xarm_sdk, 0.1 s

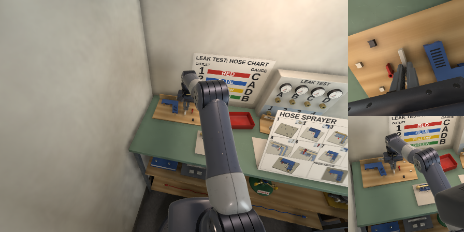R 691 91 864, -1 1 -100, 18 98 1, 7. Base. Camera 21 155 1527, 67 1 -74, 2 -100 0
arm.set_servo_cartesian([691.0, 90.5, 864.0, 179.6, -0.4, 169.5])
arm.set_gripper_position(56)
base.move(0.0, 0.0, 0.0)

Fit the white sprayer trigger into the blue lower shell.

arm.set_servo_cartesian([690.8, 91.1, 884.2, 179.6, -0.4, 169.5])
arm.set_gripper_position(0)
base.move(0.0, -0.2, 0.0)
